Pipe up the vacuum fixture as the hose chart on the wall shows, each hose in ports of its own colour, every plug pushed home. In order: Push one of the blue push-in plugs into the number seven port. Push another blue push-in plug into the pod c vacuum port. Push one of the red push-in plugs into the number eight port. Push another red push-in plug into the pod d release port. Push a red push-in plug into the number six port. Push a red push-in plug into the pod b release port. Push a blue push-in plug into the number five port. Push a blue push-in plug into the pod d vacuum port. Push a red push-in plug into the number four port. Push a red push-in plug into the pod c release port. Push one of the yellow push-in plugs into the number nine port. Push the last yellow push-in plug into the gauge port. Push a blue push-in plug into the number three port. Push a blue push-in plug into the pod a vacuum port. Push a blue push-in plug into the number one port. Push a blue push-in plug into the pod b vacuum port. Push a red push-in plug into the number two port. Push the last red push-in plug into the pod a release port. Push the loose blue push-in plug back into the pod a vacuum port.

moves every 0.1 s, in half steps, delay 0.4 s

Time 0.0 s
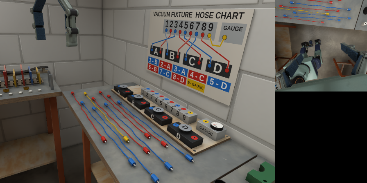C522 R443520380500600500579500439138e361445351

hold
B505498495
B517494483
B532488468
B542484459
B544483457
B537486463
B523492477
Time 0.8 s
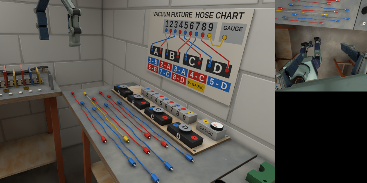C522 R447519380500600500577500436138e363445352

hold
hold
hold
hold
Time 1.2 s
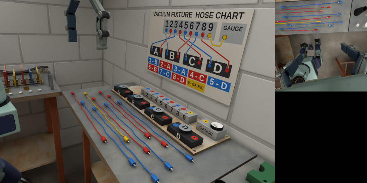C522 R465520379499600500569500427138e378445361

hold
hold
R502508509500504503460
R507518523501510507460
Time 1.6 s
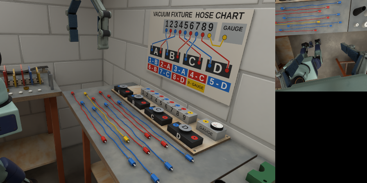C522 R465520378500600500568500427138e379445362

R511532543502520514460
R513544560501528520460
R516554573503532524460
R517558578504536526460
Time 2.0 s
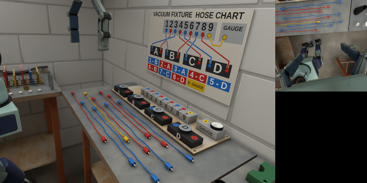C522 R465521380498600500567501426135e380445363

R520562578503538524460
R520564578504538526460
R519566579505540527500
R518568582505540527500
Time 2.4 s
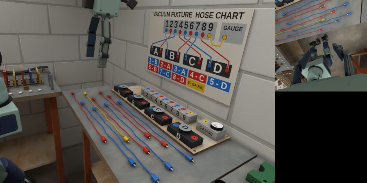C522 R468531394482598504548512413083e393443388

R517566583505540527500
R515564582504540526500
R515566582504540526500
R514564580505540527500
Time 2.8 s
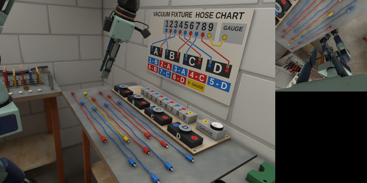C522 R473545411464592514516521404036e413453414

R513562579505540527500e553562528
R513564579505540527500e549564526
R513562579504540526500
R513560576505538524500
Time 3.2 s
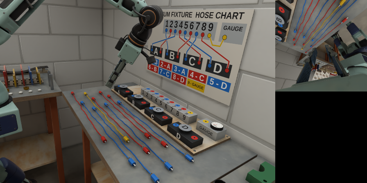C522 R477560429452583528483523404036e429467425

R512558575505538524500
R512558575504538526500
R510558576503538524500
R510556576504536523500
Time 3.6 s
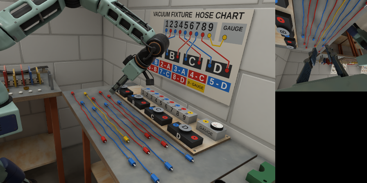C522 R480574446447572545452518414036e440481431

R509552569504532520500e515544514
R509544559503526516500
R505530546501518510500
R504518529501510504500
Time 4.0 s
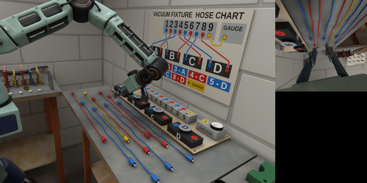C522 R482587462448560561428508432036e448493433

R501508513501504502500
hold
hold
hold
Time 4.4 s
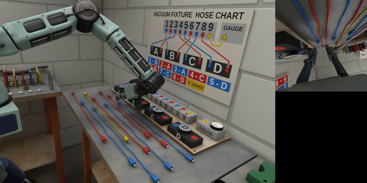C522 R484596473453553570417500444036e451502435

hold
hold
R498500501
hold
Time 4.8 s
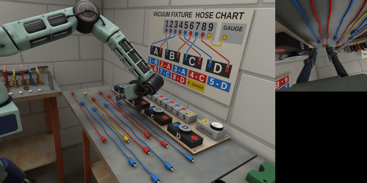C522 R484597474453553571416500445036e451503435

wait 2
R498506504500500500488
R496512511
R494520518
R493524522498502501500
R494524518
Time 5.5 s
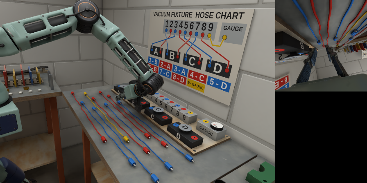C522 R484597475453553571416500445036e451502435

R498520510
R498514504
R497510503
hold
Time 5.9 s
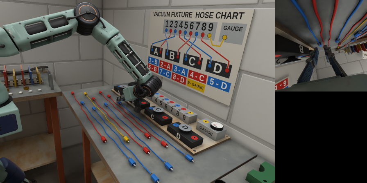C522 R483601478453553571416499446024e451505437

hold
R500504500500500500476
hold
hold
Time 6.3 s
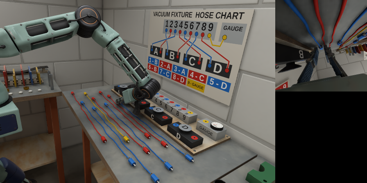C522 R482604480454553571416499446024e451507437

hold
hold
hold
hold
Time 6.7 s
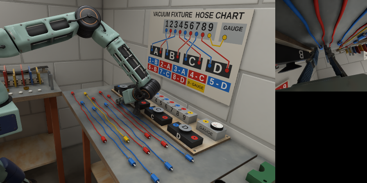C522 R482604479454553571416499446024e451507437

R500502500
hold
hold
R503494497499498498500
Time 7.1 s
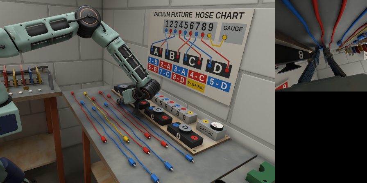C522 R482604479453553571416499446015e451507437

R505484496499498496500
R509466492499494490500e485476505
R514452488497488484500
R522442489493480474500
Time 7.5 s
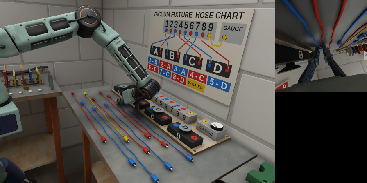C522 R482604479453553571416499446014e451507437

R529436488492476467500
R538440488491474465500
R546450489491472463500
R552464489491472463500e482484507
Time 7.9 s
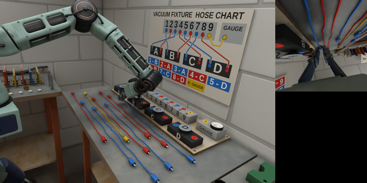C522 R485596477454559567420506440014e449502438

R555474487491472463500e487492509
R559484486491472460500e491496508
R561490484491472460500
R561492484491474460500
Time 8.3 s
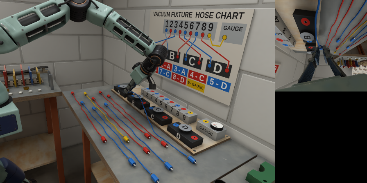C522 R494584475461575553438521424014e443493438

R561492484491474460500
R559492483490472461500
R559494483490472461500
R557496483491472460500
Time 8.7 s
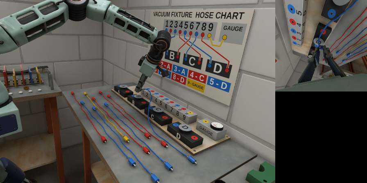C522 R507581471475588541464531412014e441492440

R555496481491474460500e479492513
R555496481491474460500e481494514
R555498481490472461500
R552498481490474461500
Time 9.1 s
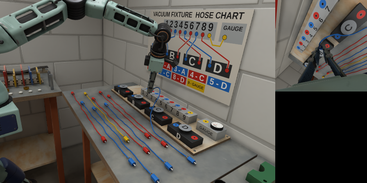C522 R520579468494595531494531405014e439491441

R554498480491474460500
R555498478493474461500
R554502477491474463500
R548508479491478468500
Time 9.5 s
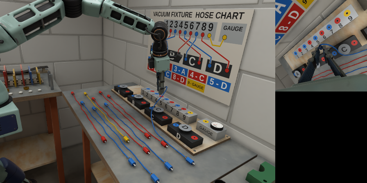C522 R532579463517595526522522405014e436489443

R539512484493482474500
R526518488497490484500e510506496
R515522493499496493500
R506520498500498497500
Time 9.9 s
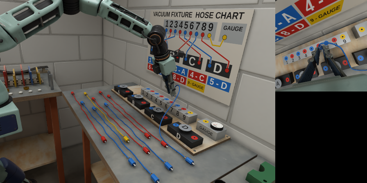C522 R544579459538589526545507411014e435486442

R502514499
hold
R498502501
hold
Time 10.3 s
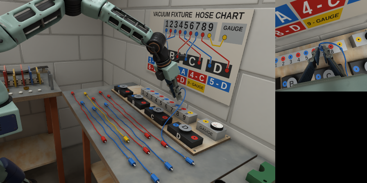C522 R549583457545585527552500414014e437488440

hold
R500514500
R501526502
R503526500
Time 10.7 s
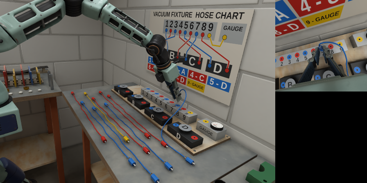C522 R549584457545585527552500414014e438488440

R500520500
R497520503500500503500
R497526505
R497532505498498504500
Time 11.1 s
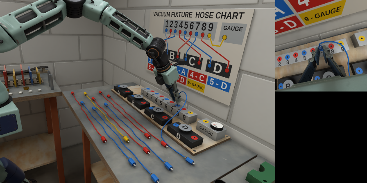C522 R549588457545585527552500415014e439489440

R495538507500498506500
R494536505
R494528505
R495516504
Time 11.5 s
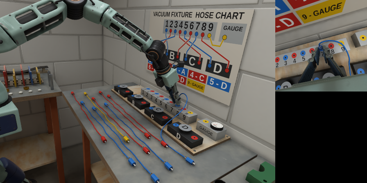C522 R550590457545585527552499414014e440491440

R497506503498500504500
R497498503498500501500e494502508
R498494501500500500500
hold
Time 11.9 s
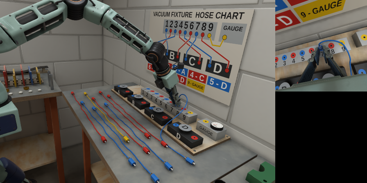C522 R550591457545585527552500414014e441491440

hold
R499498498
hold
hold
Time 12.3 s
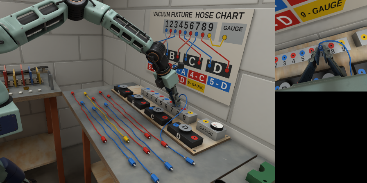C522 R550591457545585527551500414014e440491441

hold
R500500500
hold
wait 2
R500500500500500500510
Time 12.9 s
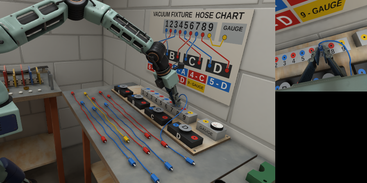C522 R550591457545585527552500414014e440491441

R500500500500500500509
hold
hold
R499498498
R496492498
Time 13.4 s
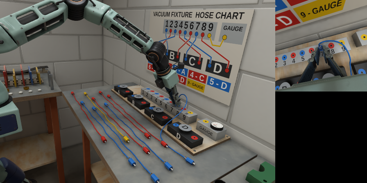C522 R550591457545585527552500414015e440491441

R490482495
R482466492497498500500
R475452487493496501500
R467438484486490502500
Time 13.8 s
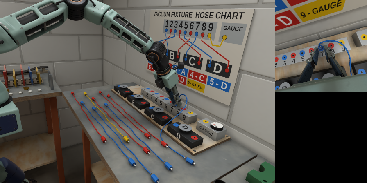C522 R549591457545585527552500414023e440491441

R466430482477482504500
R465428480467476508500e460484518
R468432478458472507500
R474448473457470508500
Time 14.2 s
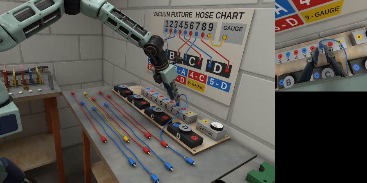C522 R546584455544586526553498415023e436485440

R483462459457470508500
R494484444456470507500
R502502438456468507500
R505512429457470508500
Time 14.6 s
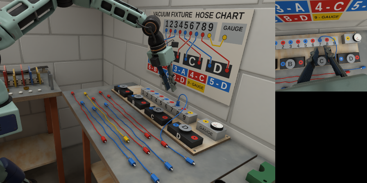C522 R538569450538592512567482428023e427480443

R508516427457472508500e513532515
R508520430458470507500e509534519
R507524435460470506500
R506528437461474504500
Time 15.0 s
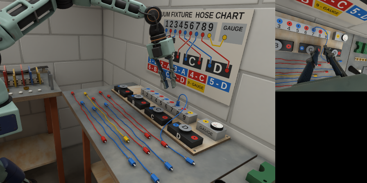C522 R536564439532594490582467454023e427482445

R506532437461474504500
R506534437460472506500
R504536438461472507500
R504536438461474507500
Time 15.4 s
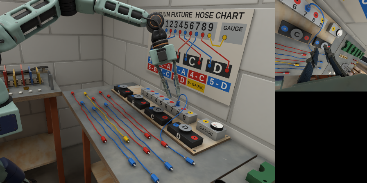C522 R538568423532589468591462485023e429489448

R504538438460472506500
R503540434459470504500
R503540431459470504500
R503544434460472506500e497574527
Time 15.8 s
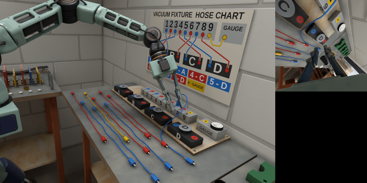C522 R539575409536579451593467516023e429496452

R503548439460472506500e492586528
R504548446464476505500e494584521
R503544458474482504500e498576513
R501534470484488503500e498554507
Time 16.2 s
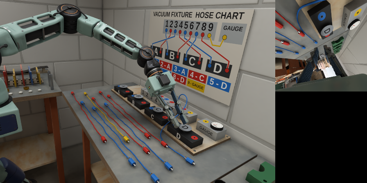C522 R540584395545564438588481544023e429507458

R500522482493494501500e501528502
R499510493497498500500
hold
hold
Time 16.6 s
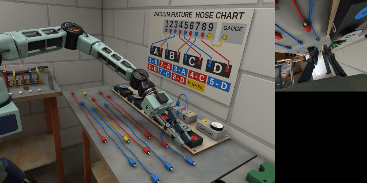C522 R541594383555549432578498562023e428525462

hold
hold
hold
R501500502
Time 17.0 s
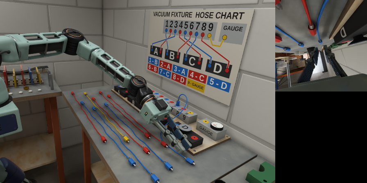C522 R541597381556547432577501564023e428529462

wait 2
R502502499
R505506496
R508512491500498500500
R512520487
R514524483502498499500
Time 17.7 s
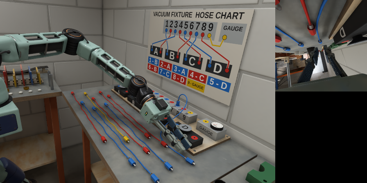C522 R541597381556547432577501564023e428529462

R512522487
R506520492
R503514497
R502508499500500500476
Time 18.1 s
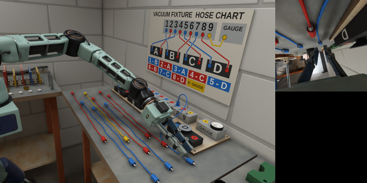C522 R542600379557547432576501565023e430531461

hold
R500502500
hold
hold
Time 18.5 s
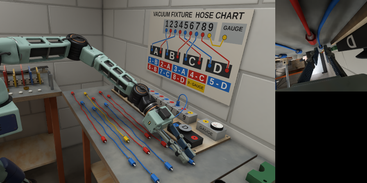C522 R544604377558547433576500565023e433534459

hold
R500498500
R497492503
R495480507503502500500
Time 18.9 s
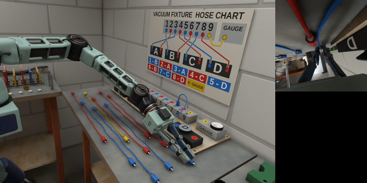C522 R544605377558547433576500565014e433534459

R493464514510508499500
R490450519517514498500
R490440528526520496500
R489436539532526494500
R488438547536528495500
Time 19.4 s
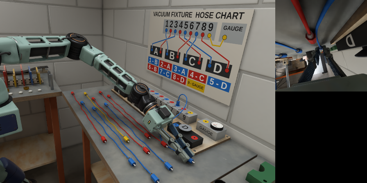C522 R544603378557547433576500565014e432532460

R488438553539530496500e495418476
R488438556540532494500
R486442557540532494500
R485452556540530494500
